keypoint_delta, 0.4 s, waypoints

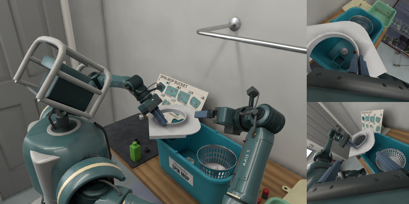R 189 394 656, -41 46 79, 89 39 23, 110. L 36 531 861, 59 74 -33, -48 -1 -88, 5. Base. Camera 810, -1 45 89, 100 2 0

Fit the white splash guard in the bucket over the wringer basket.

R500500500 L564489499438500451448500428
